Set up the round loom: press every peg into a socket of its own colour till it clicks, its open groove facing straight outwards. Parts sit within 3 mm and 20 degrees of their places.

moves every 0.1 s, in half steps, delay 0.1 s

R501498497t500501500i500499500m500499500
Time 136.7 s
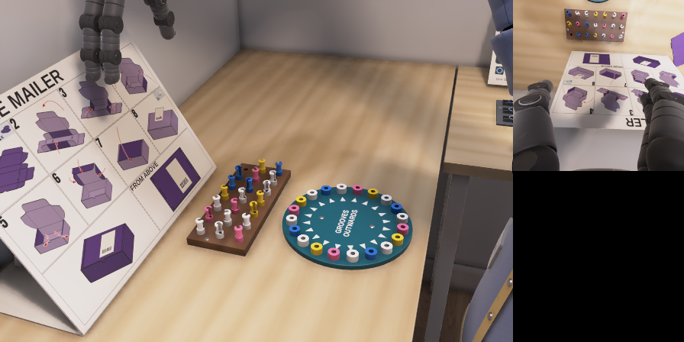C532 R452565446500600500464499407152t500408677i515590678m485590678e560476482

R501498497500510500500t500509500i500491500m500491500
R501498497500524500500t500512500i500488500m500488500
R502498499500534500500t500511499i500489499m500489499
R502496499500540500500t500508499i500490499m500490499
R502496496501532502500t500506500i500489500m500489500
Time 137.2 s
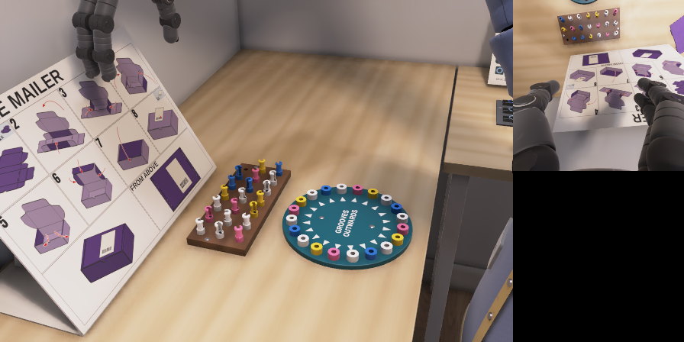C532 R452566446500600499447499415133t500421677i515577678m485577678e559478484

Rt500506500i500488500m500488500
Rt500506500i500488500m500488500
Rt500507500i500488500m500488500
Rt500508500i500488500m500488500
Rt500509500i500488500m500488500
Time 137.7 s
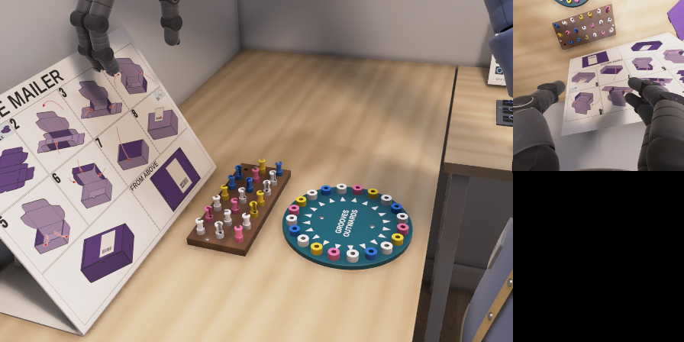C532 R452565446499600500439499421105t500431677i515559678m485559678e558479485

Rt500509500i500488500m500488500
R501496494t500509500i500488500m500488500
Rt500510500i500488500m500488500
R502496496t500510500i500488500m500488500
Rt500510500i500488500m500488500
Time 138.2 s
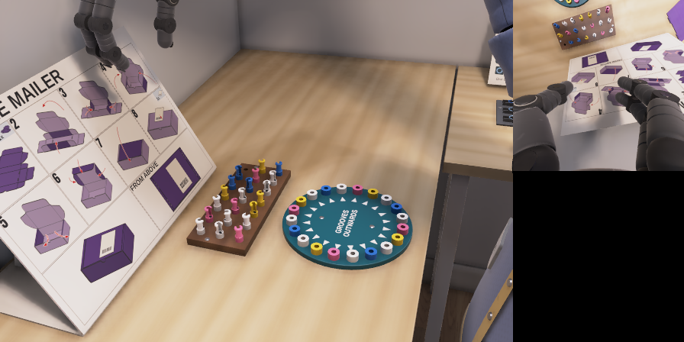C532 R452565446499600500439499421072t500446677i515540678m485540678e558479485

Rt500512500i500488500m500488500
Rt500512500i500488500m500488500
Rt500512500i500490500m500490500 B496500500
Rt500512500i500495500m500495500 B487500500
Rt500513500i500496500m500496500 B474500500
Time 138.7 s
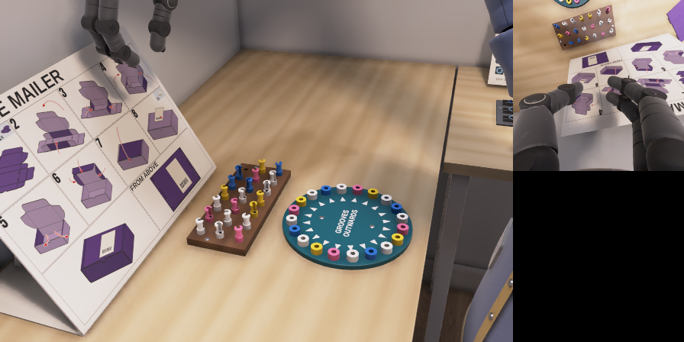C532 R453566445499600500439499421037t500463677i515523678m485523678e559479485

R507492496500500500500t500512500i500498500m500498500 B462500500
Rt500502499i500496499m500496499 B452500500
Rt500503500i500499500m500499500 B444500500
Rt500503499i500498499m500498499 B440500500
Rt500507498i500497499m500497499 B438500500
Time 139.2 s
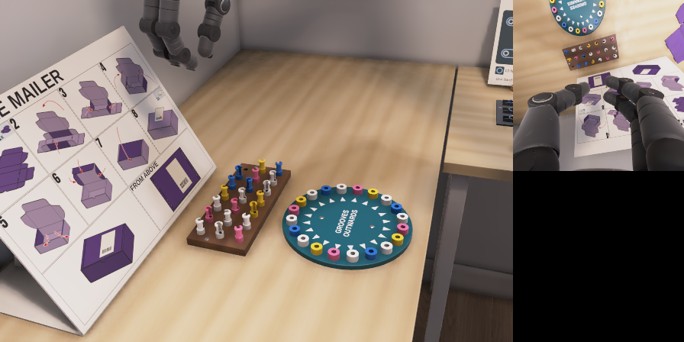C532 R477565437499600500439499421023t500475676i515520678m485520678e580478477

Rt500501500i500501500m500501500 B439500500
Rt500500501 B443500500
B450500500
B459500500
B471500500
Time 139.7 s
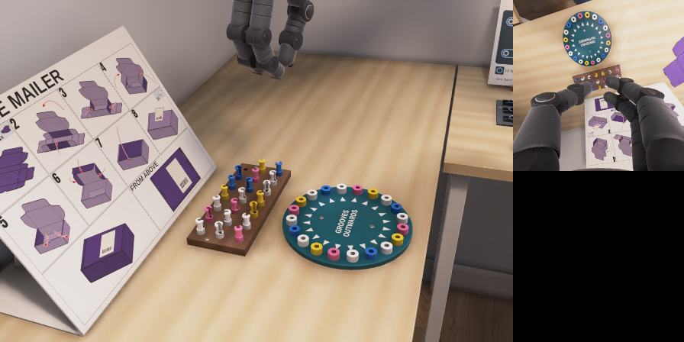C532 R505565426499600500439499421020t500477677i515520678m485520678e608479466

B483500500
hold
hold
hold
hold
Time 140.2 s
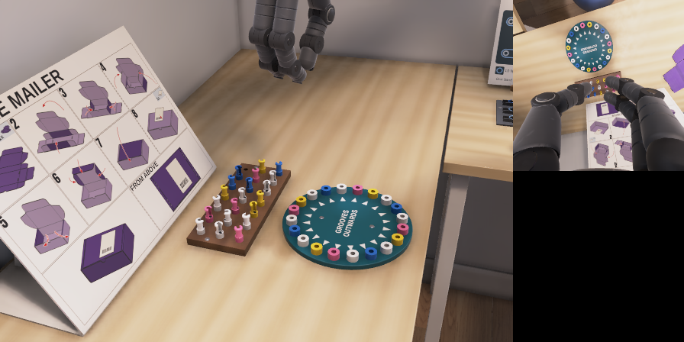C532 R510566424500600499439499421020t500478677i515521678m485521678e616479463

hold
hold
hold
R500498500500502500500e501498497
R497498502500504500500e503492491
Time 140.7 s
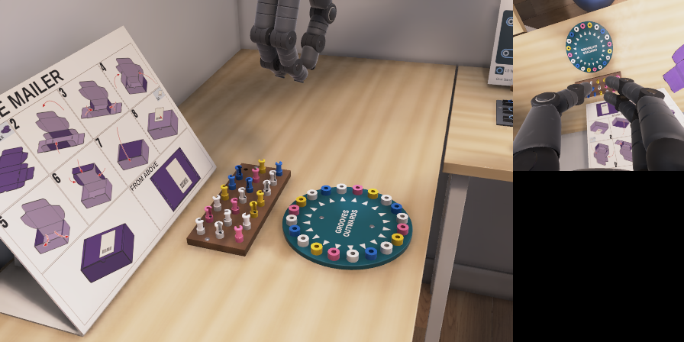C532 R510565424499600499439499421020t500478677i515521678m485521678e616479463

R488500511500510500500e500492486
R478504522498516501500e491502494
R467514534498524501500
R458530545498530501500
R452550551498534501500
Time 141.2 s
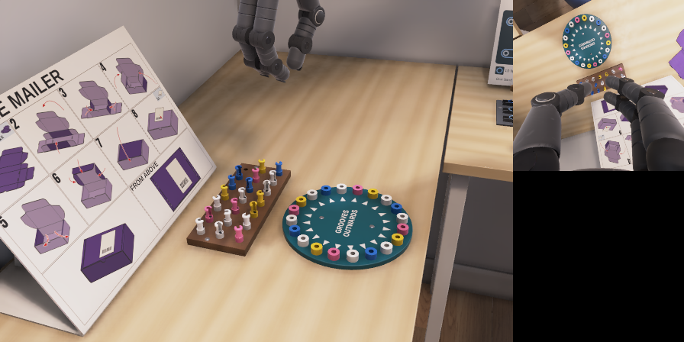C532 R504568430499600498427498431020t500478677i515521678m485521678e615478462

R451568552497536502500
R451588549497536502500e454560554
R451604549499536503500e453566555
R453618548499534503500e450576559
R457624543498532504500
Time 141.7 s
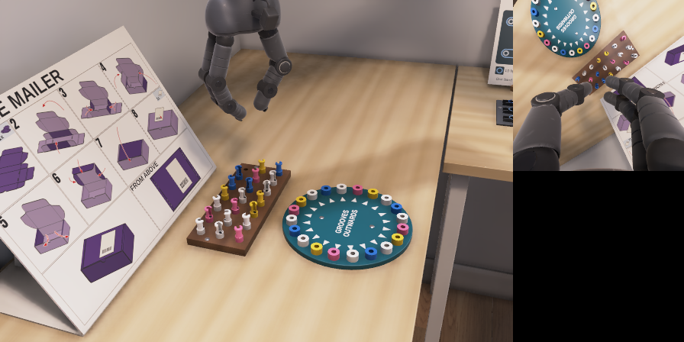C532 R490592445498600496409497460020t500478677i515521678m485521678e602493474

R467612537498526504500
R474588527499520503500
R484552513501512504500
R494522502
R500506500501502502500
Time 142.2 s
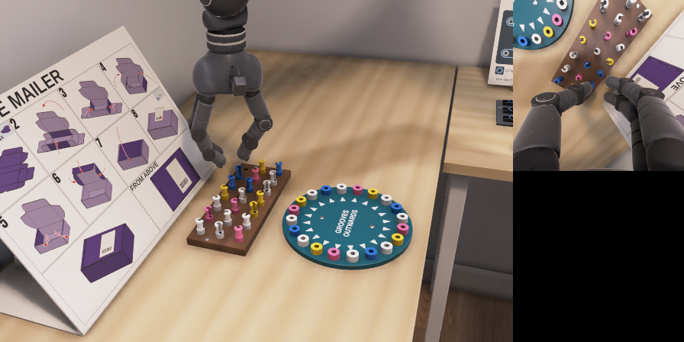C532 R483616453496600495403495478020t500478677i515521678m485521678e593510485

hold
hold
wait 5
R502498496
R502498492
R501506487
